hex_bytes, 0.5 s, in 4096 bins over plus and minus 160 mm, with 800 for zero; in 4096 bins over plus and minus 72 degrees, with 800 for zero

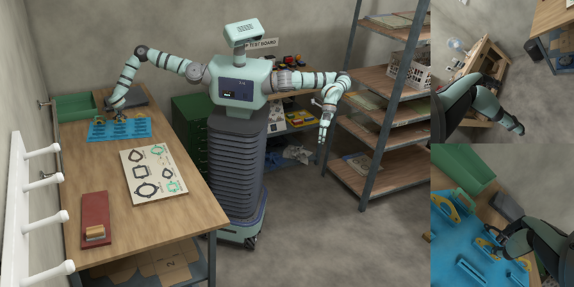R -553 1064 1922, -2 99 12, -17 -12 98, 12, tips 12 26 105, 17 51 106, 3 52 105. L 496 902 1455, 0 100 0, 28 0 96, 81, tips 13 10 103, 18 -89 104, 3 -89 105. Base. Camera 1126, 1 54 84, 100 -1 0

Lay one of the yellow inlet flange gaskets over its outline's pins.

8007F083D800800800D93800800800800800800800800800800800800800800800000800800800800800800800800800800800800
